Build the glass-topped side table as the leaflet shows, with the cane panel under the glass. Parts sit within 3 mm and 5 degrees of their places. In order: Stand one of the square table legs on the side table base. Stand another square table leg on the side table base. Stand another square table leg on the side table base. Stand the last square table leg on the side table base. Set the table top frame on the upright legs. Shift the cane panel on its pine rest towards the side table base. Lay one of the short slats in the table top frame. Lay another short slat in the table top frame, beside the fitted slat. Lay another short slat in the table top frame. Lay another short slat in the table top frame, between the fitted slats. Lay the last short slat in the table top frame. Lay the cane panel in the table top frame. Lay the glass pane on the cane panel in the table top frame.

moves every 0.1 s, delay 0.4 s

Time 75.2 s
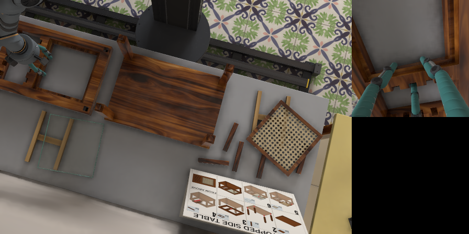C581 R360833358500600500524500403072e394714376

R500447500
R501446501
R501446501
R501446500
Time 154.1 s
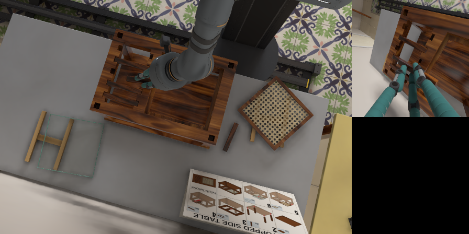C581 R472760323449585511558525578021e524648346

hold
R501500499
hold
R501504499499499499500
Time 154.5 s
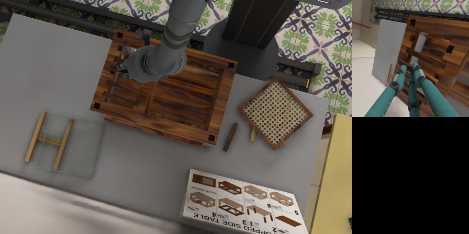C581 R459764331450585516565525572021e514653348

R503509497
R503509497
R501507498
R500506500
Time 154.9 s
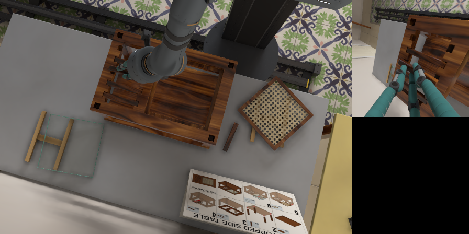C581 R459764330450585516565525572021e514653348

R499505501
R498503501
R497502500500500501500
R498502500500500502500
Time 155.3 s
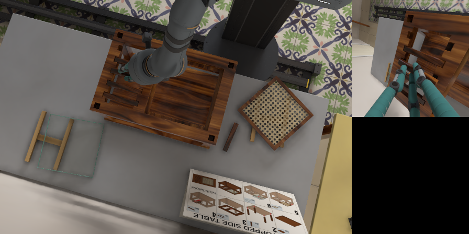C581 R460767329450586515565525572021e514655347

R499502500501500503500
R500503500501499504500
R501503500501500504500
R501503499501500504500
